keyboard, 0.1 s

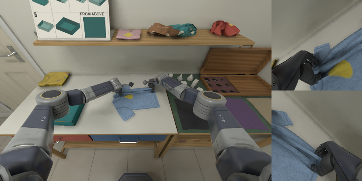R 129 629 621, 0 100 2, -18 -1 98, 37, tips 16 23 124, 21 75 125, 4 75 125, -12 75 122, -28 77 109. L -128 629 574, 0 100 2, 18 2 -98, 30, tips 15 -27 123, 21 -72 125, 4 -73 125, -13 -73 122, -27 -75 110. Base. Head 0 46. Camera 1444, 0 72 70, 100 0 0

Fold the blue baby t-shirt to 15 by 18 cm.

R> z15 thumb 0 -2 0 L> z23 thumb 0 3 0 index 0 -1 0 middle 0 -1 0 ring -1 -1 0
